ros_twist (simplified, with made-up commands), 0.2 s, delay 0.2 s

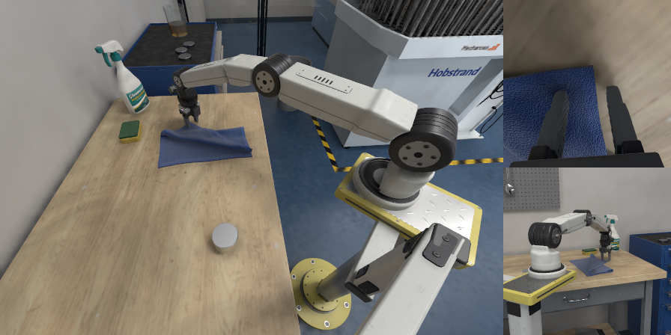R 779 63 22, 13 1 -99, 9 -100 0, 34. Camera 166 407 531, 42 -48 -77, -76 -65 0

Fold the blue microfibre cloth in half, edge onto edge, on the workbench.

twist: {linear: {x: 0.000, y: 0.000, z: 0.000}, angular: {x: 0.00, y: 0.00, z: 0.00}}
gripper: {position: 0.034}
